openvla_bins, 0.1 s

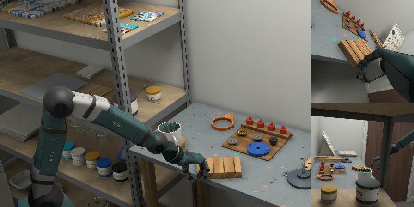R 148 267 1739, 19 86 48, 94 -30 15, 14, tips 15 32 124, 24 61 125, 7 61 125. Base. Camera 1074, -10 -88 -46

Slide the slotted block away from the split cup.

127 123 138 128 123 126 38 128 128 128 128 128 128 128 128 128 128 128 128
